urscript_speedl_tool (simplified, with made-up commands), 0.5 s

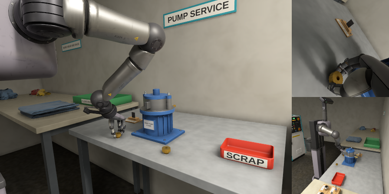R -141 275 734, 0 100 0, 50 0 86, 22, tips 14 22 104, 20 57 105, 5 57 105, -8 37 47. Base. Camera 292, -1 15 99, 100 5 0

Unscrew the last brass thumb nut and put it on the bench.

speedl(in_tool([-0.001, 0.001, -0.036, 0.00, 0.00, 0.00]), a=5)
rq_move(152)
set_thumb([-0.004, -0.045, 0.012])
set_index([0.003, 0.030, 0.006])
set_middle([0.001, 0.027, 0.006])
set_ring([0.000, 0.000, 0.000])
set_base([0.000, 0.000, 0.000])
